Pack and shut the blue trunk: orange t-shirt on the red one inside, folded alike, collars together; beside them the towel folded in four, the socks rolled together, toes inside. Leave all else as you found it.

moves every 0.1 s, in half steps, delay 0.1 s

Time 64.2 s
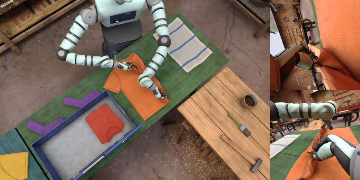C572 R502847410569549553562499421000t510532604i518536603m503542605e385815416 L559853353577561517478500598000t512470605i518460605m503462605e556805432

R491508495514502483500e528422468 L497500503508514475500
R491506495513502484500e525456479 L497500503508512478500
R493506498513500487500e518486487 L497500503509512479500
R496506501511500488500 L498500504507510481500
R496504501509500489500 L498500504506510485500
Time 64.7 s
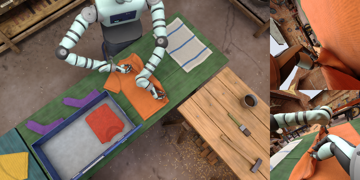C572 R499849408576530558561500421000t510532604i518536603m503542605e390801410 L558853353591540511491495599000t512470605i518460605m503462605e552806432

R496502501508500491500 L498500504505508488500
L501498504504504492500
L501496504
hold
hold
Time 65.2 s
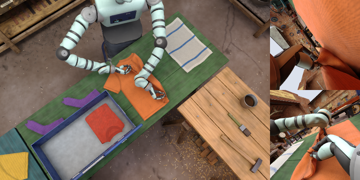C572 R498850408578521559561500420000t510532604i518536603m503542605e390802410 L558853353595531507495491600000t512470605i518460605m503462605e551807432

hold
R497498500t508534481i496480487m501487493 L500498503m502512492
R492500496t505521491i499493496m501498498 L498498501t504474488i498512494m500501498
R491500495t503492501i501519504m500520502 L498498501t501505499i500485502m500477502
R491498495t503470501i501539503m500534500 L498496501t501528500i501462501m499463501
R491498495t504464501i501539502m500532499 L497496500t501534500i500466500m500467500
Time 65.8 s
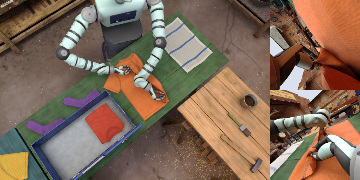C572 R497851406578521559561500421003t509532603i517543605m504552607e390802410 L557853352595531507495491600004t512469604i518454606m502451606e550808432

R492500496m500520498 L497498500t501529499i499474498m501481498
R492500496t501487499i500513498m500509499 L496498501t500513498m501490498
R491498495t500497500i500505499m500503500 L497498503t500503499
R487496490 L498496501
R478496487t500501500 L497496500
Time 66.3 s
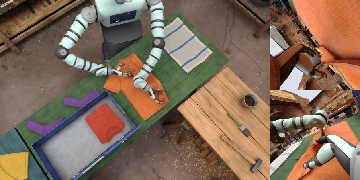C572 R494851404578521559561500420067t513499605i518579606m504579605e389800411 L556854351595531507495491600066t513501604i517421605m503422605e547808431

R476496484 L492496499
R477496485 L487494500
R476496487 L486494502
R476494487 L486494502
R478488487497500505500 L487494500
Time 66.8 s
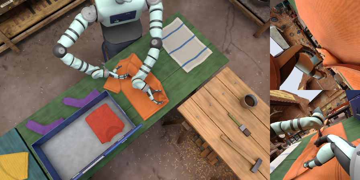C572 R486851399578521559561500420066t513500605i518579606m504579606e387796412 L553853350595531507495491600066t513500604i517421605m503421605e543809431

R481484487492500512500 L487494500
R480482488489500515500 L487494500
R481480490489500515500 L484492500498500501500
R480480488489500515500 L484486503498498507500
R483480489487500516500 L485484504497498513500
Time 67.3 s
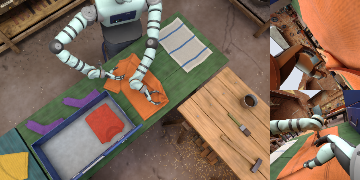C572 R480848395575535557560500420066t513500605i518579606m504579606e384788414 L548853349594532507495492600066t513500604i517421605m503421605e536810432

R487474490484500518500 L487482503497498515500
R489468493482500523500 L490480503499498517500
R492466496482498525500 L488480505499496517500
R492466496481498527500 L485480504497496515500
R492466496479500525500 L485482504497498515500
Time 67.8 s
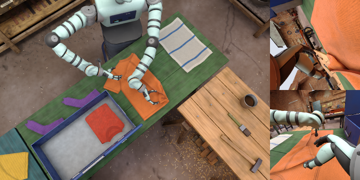C572 R476841392565557550561500421066t513500605i518579606m504579606e383775418 L544849348588546510493493599066t513500604i517421605m503421605e537806431

R493468495482500523500 L488482505499496517500
R496478498489500515500 L493478504498496520500
L497472503496496524500
L500470503495494525500
L500472503495494525500e520474496
